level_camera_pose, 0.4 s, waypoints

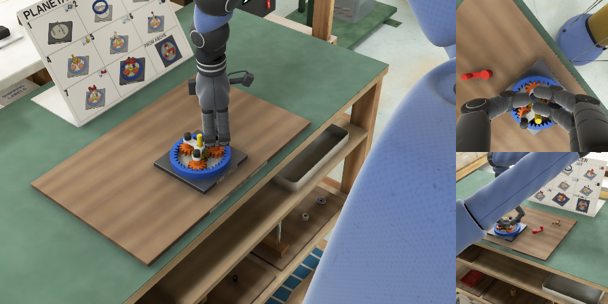R -42 852 1050, 1 100 2, 11 2 -99, 3, tips 0 -15 158, 15 11 160, -15 12 160. Camera 927, -1 65 76, 100 2 0
R489713513501600502511502401003t500500500i500500500m500500500

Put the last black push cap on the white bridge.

R489715513501600502511502401001t500502499i500499499m500498499
